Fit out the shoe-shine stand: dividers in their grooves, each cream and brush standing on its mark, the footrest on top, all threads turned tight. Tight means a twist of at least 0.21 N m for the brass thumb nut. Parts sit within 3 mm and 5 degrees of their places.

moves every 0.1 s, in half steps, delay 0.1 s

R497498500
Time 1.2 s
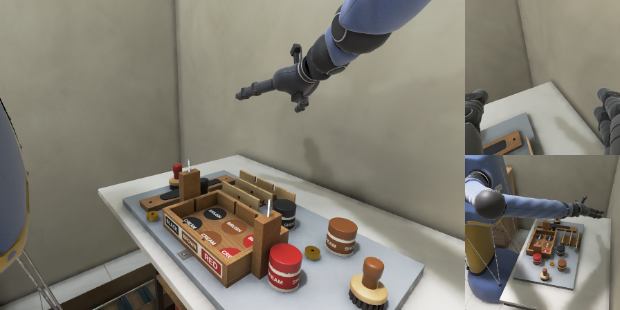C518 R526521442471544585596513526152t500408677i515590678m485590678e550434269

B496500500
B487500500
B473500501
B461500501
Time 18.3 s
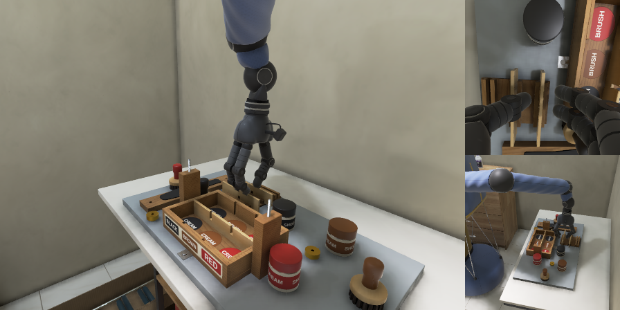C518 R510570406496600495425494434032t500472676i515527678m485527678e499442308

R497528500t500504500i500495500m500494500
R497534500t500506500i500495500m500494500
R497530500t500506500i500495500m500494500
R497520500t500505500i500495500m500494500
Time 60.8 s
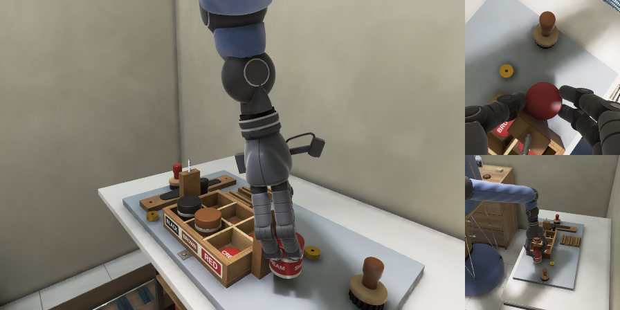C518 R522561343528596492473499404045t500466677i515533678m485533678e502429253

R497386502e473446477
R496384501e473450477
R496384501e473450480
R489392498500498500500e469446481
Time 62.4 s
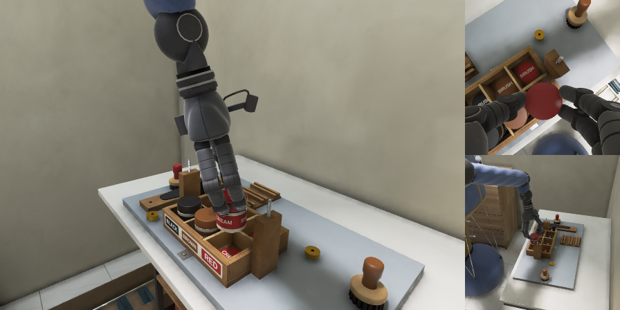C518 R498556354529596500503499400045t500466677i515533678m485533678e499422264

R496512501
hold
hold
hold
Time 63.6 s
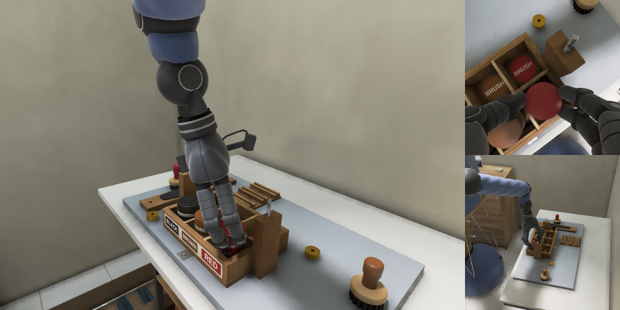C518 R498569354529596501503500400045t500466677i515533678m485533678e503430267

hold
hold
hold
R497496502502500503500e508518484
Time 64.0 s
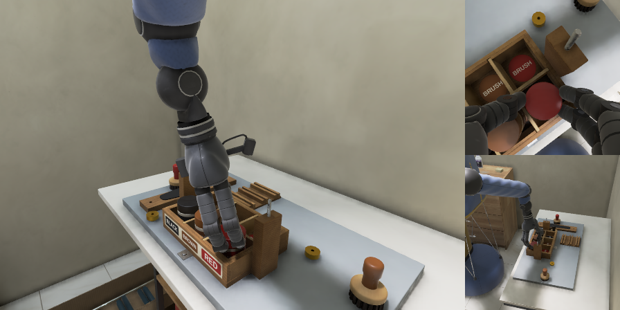C518 R498570354529596501503500400045t500466677i515533678m485533678e503430267

R497496502504500505500e513530471
R497498500e516536471
R497502500501500502500e513532483
Re508522491
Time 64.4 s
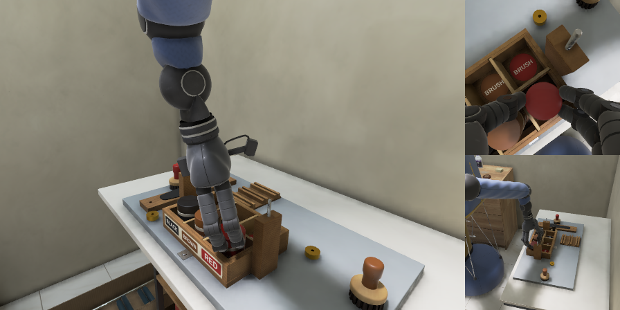C518 R498570354527596503503502400045t500466677i515533678m485533678e505435263

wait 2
Rt500509498i500493499m500493499
R497498500t500503499i500497499m500498499
Rt500499500i500501500m500501500
Rt500498500i500502500m500502500
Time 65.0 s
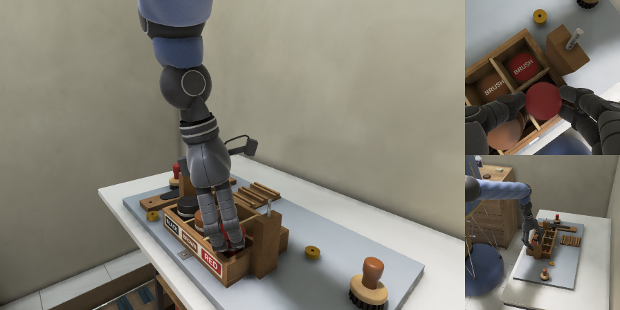C518 R498570354527596502503502400047t500464677i515533678m485534678e505436262

Rt500497500i500503500m500503500
R497496500t500496500i500505500m500505500
R497488500t500495500i500505500m500507500
R497474500t500497500
R497454500m500502500
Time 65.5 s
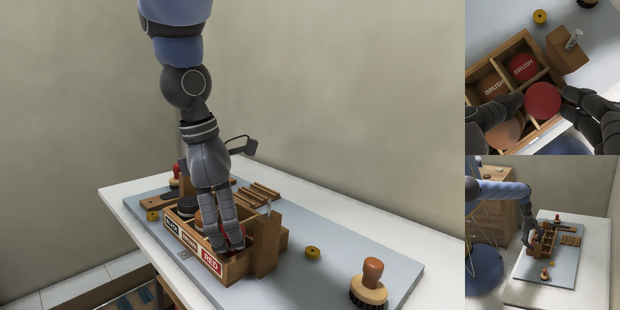C518 R498569354527596503503502400057t500459677i515538678m485539678e505435261

R499434498
R508416497499498498500e484458467
R521412492500494497500e479456458
R551442482500490493500
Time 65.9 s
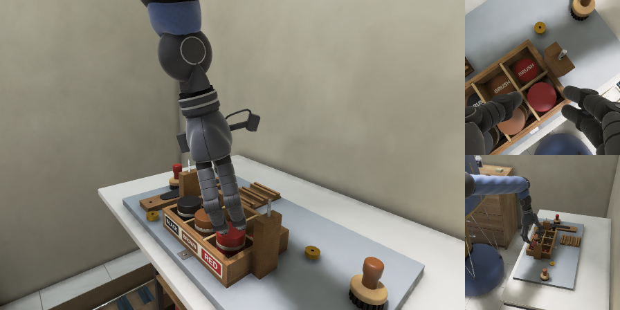C518 R499554354527596503504502400058t500459677i515539678m485540678e501426255

R582486470500486490500
R600516464501482487500
R602524463502480486500e508540430
R597524463501480484500e507544428
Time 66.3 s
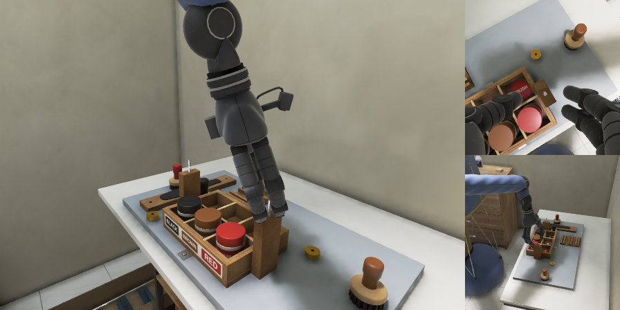C518 R517552348533594507515502401058t500459677i515539678m485540678e502431241

R597522463501482484500e512572419
R599524462501482484500e511580417
R599524462504482485500e507582418
R587522466502484486500e503576423
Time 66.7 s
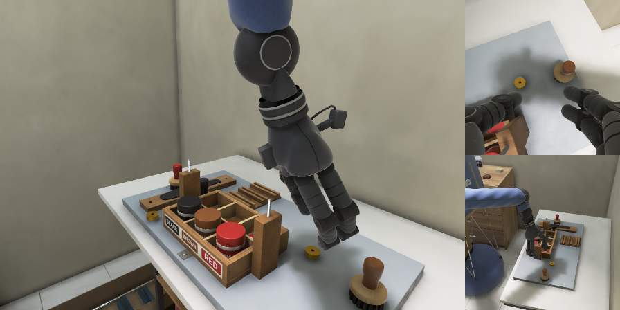C518 R538557340540591513529500404058t500459677i515539678m485540678e503444225

R570518471502486489500
R547510480500490490500
R527504490502494493500
R510500497
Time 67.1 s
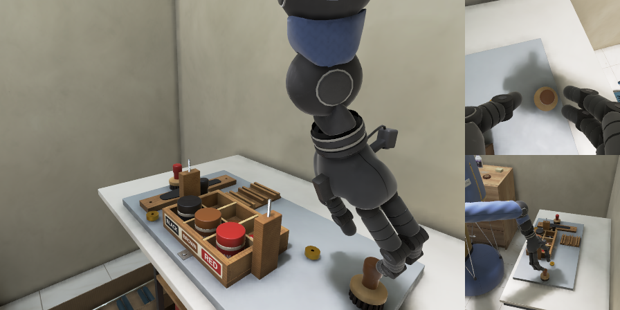C518 R552561335545588517538499407058t500459677i515539678m485540678e503452217

hold
hold
R497496500499500498500
R497496500
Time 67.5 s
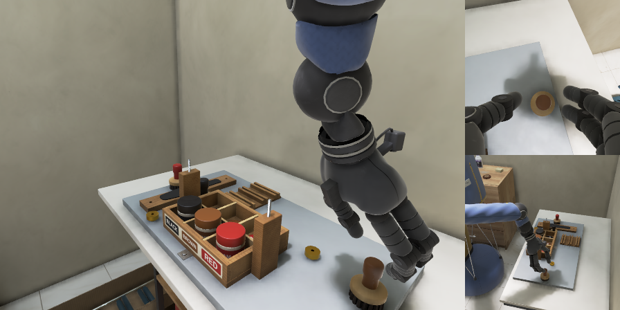C518 R553561334545587518538499408058t500459677i515539678m485540678e503452216

R498498501t500505500i500496500m500496500
R497504502i500495500
R496512501t500505500i500495500m500496500
R497520500t500506500i500495500m500496500
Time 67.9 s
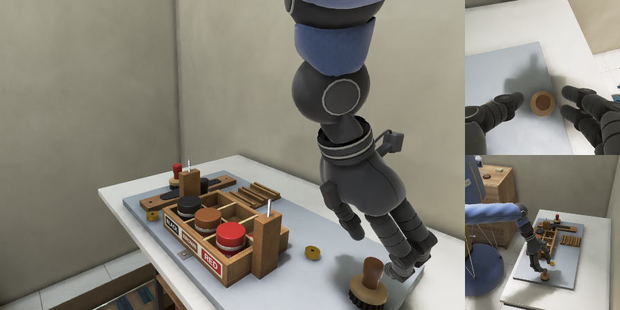C518 R553563335545587518538499408050t500463677i515535678m485536678e503453217

R497526500t500506500i500495500m500496500
R498526501t500506500i500495500m500496500
R498526501t500506500i500495500m500496500
R497522500t500506500i500495500m500496500
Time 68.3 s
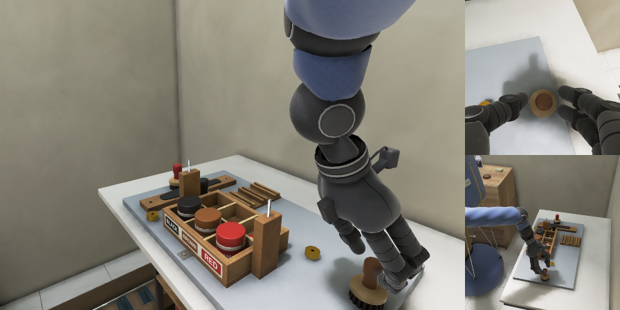C518 R553569335545587518538499408038t500470677i515530678m485532678e504456218

R497516500t500506500i500495500m500496500
R497506500t500506500i500495500m500496500
Rt500506500i500495500m500496500
Rt500506500i500495500m500496500
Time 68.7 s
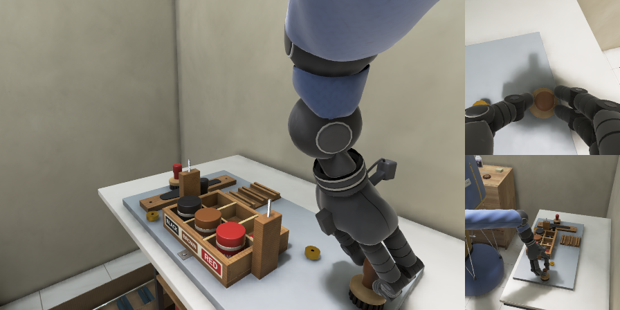C518 R553572335545587518538499408025t500478677i515524678m485527678e505457218

Rt500506500i500495500m500496500
Rt500501500i500499500m500496501
Rm500496500
Rt500505498i500497499m500499499
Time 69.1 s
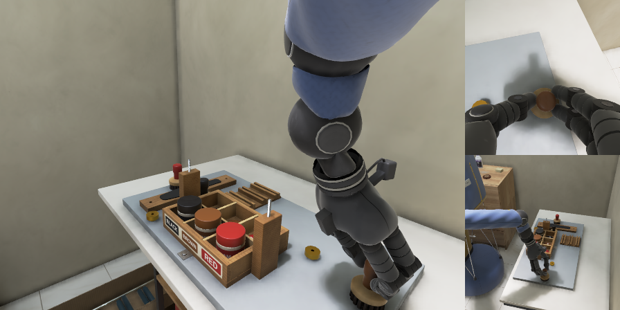C518 R553572335545587518538499408021t500480677i515522678m485524678e505457218

Rt500509497i500494498m500498498
Rt500510497i500494498m500497499
R498494501t500508497m500495499
R498486501i500493498
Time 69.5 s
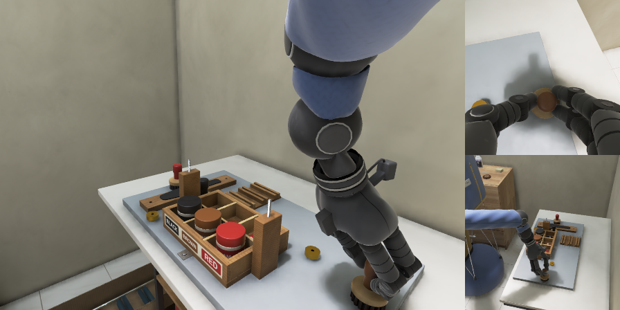C518 R553572335545587518538499408018t500483677i515522678m485525678e505457218

R497474500
R496452501m500494498e494480495
R495432506e492470496
R483420525500496500500e495468511
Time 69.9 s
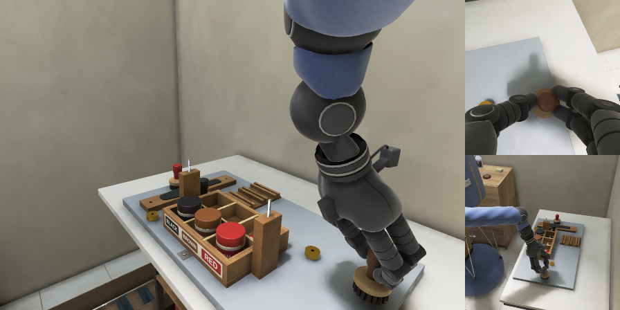C518 R553563335546587518538499408018t500482677i515522678m485524678e503453217

R469424545498494501500t500508497e500464527
R455448570500492500500i500492498m500494498e507468554
R446478585499490498500e514480569
R438496588500488500500e513484572
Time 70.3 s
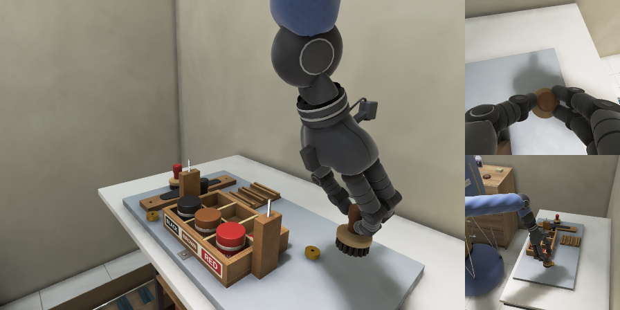C518 R545553348545587521544499410018t500482677i515521678m485524678e504446227

R430498584500488500500
R424498576500488500500
R416498572501488502500t500509496i500492497m500493498
R412498562501488502500e505492558
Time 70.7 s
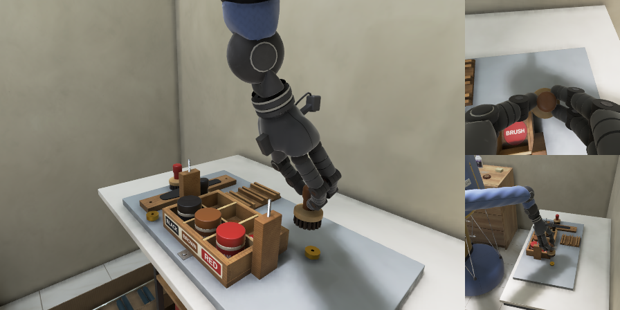C518 R529553365542587524551499414018t500482677i515521678m485524678e506443242

R405500557500488500500e503486558
R402500549500488500500t500509497e501490556
R400500543500488500500e500494554
R414504531500490500500e500496544
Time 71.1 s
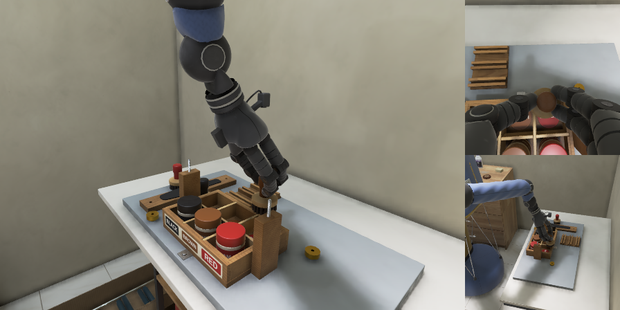C518 R509553376540587528558499419018t500482676i515521678m485524678e506439256

R431510524501492502500e500500537
R459514515e504510522
R480516507500498500500
R494512502500498500500
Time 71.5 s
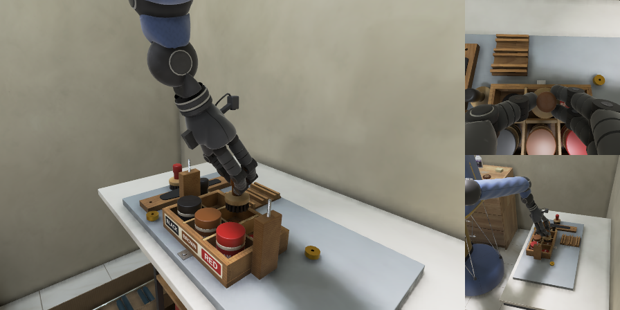C518 R500557379539587530561499421018t500482677i515521678m485524678e507439263

R497502500
hold
hold
R497504502498500501500
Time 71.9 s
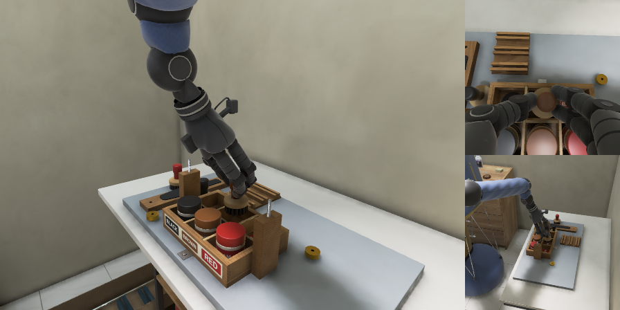C518 R500557379539587530562499421018t500482677i515521678m485524678e507440263

R498512504
R496528505497500502500
R496538505496500505500
R497538502
